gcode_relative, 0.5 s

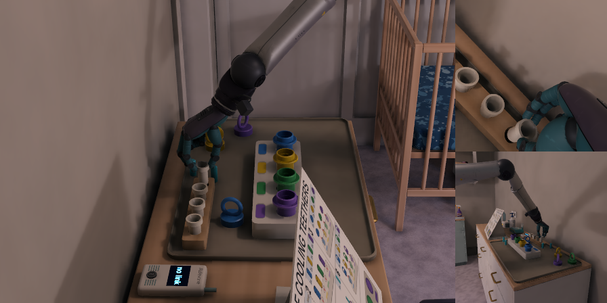R 751 62 86, 0 0 -100, 99 17 0, 24, tips 15 27 124, 23 65 125, 7 66 125, -10 40 61, -21 40 55. Base. Camera 665 1368 839, 2 -87 -48, -100 0 -4

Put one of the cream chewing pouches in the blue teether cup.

G91 G1 X-72.7 Y-49.4 Z61.4 A0.0 B0.0 C0.0 S8.0
M100 (ring) 0.1 0.9 -2.5
M100 (little) -0.4 1.3 -1.9
